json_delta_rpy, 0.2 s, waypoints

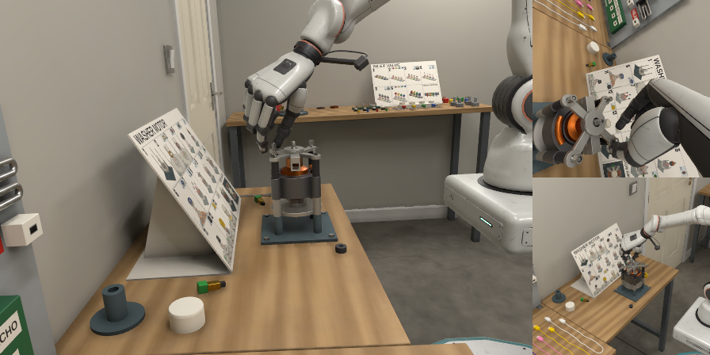R 602 -29 994, 24 -25 -94, 71 70 0, 14, tips 16 39 178, 22 86 178, 9 62 106, -14 57 94, -30 56 84. Base. Camera 598 872 1165, 2 -96 -27, -100 0 -6

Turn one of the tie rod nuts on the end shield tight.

{"arm": {"position": {"x": -23.4, "y": -12.4, "z": 0.5}, "rotation": {"roll": 0.3, "pitch": -0.3, "yaw": -0.1}, "grip": 0.04, "thumb": {"thumb_x": 7.0, "thumb_y": 9.0, "thumb_z": -1.0}, "index": {"index_x": -0.1, "index_y": 0.2, "index_z": 0.0}, "middle": {"middle_x": -0.1, "middle_y": -0.4, "middle_z": -0.6}, "ring": {"ring_x": -0.1, "ring_y": 0.2, "ring_z": -0.5}, "little": {"little_x": -0.1, "little_y": 0.1, "little_z": -0.3}}}
